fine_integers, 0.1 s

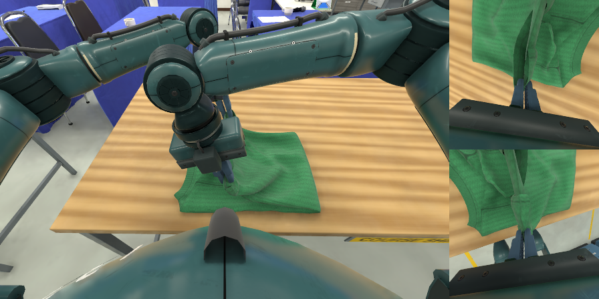R 307 -3 929, -1 -29 -96, 1 -96 29, 5. L 513 -6 927, -1 -27 -96, 0 96 -27, 5. Base. Head 0 48. Camera 108 0 1229, 67 0 -74, 0 -100 0
30736,-270,92891,28427,183,-148,468,51294,-644,92741,-28,-31011,4321,469,0,0,0,4,8387

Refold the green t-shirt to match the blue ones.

30735,90,92687,28331,182,-146,229,51293,-329,92536,-31,-30982,4537,249,2,-2,-1,4,8383
